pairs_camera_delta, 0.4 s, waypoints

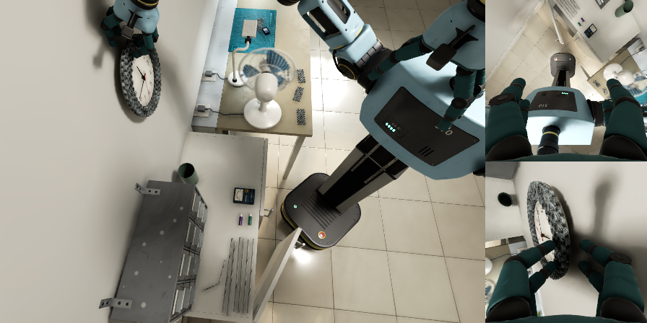R -273 -285 574, -56 28 78, -82 -30 -48, 34, tips 18 -23 131, 19 27 132, -19 27 132, -19 -22 131. L 281 -114 389, 1 42 91, -64 -70 33, 112, tips 19 66 131, 19 -66 131, -19 -66 131, -19 66 131. Camera 1856, -1 -42 -91

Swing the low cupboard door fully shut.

R: position x=+94 y=-2 z=-23 rotation rx=+0.4 ry=-4.4 rz=+2.1 grip=+43 thumb thumb_x=+0 thumb_y=-25 thumb_z=+0 index index_x=+0 index_y=+21 index_z=-1 middle middle_x=+0 middle_y=+22 middle_z=-1 ring ring_x=+0 ring_y=-26 ring_z=+0 | L: position x=+1 y=-1 z=+0 rotation rx=+0.0 ry=-0.1 rz=+0.0
